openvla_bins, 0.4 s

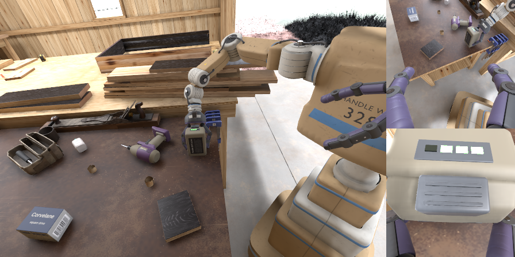R 15 74 808, 5 99 -13, -99 6 8, 72, tips 0 -45 146, 0 43 146. L 253 -19 346, -63 33 71, 41 -63 66, 122, tips 0 70 146, 0 -69 146. Camera 596, -10 -78 -62

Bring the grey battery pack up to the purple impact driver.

125 106 111 128 128 128 115 128 130 126 128 126 126 128 128 128 128 128 128 247 128 128 128 128 128 128
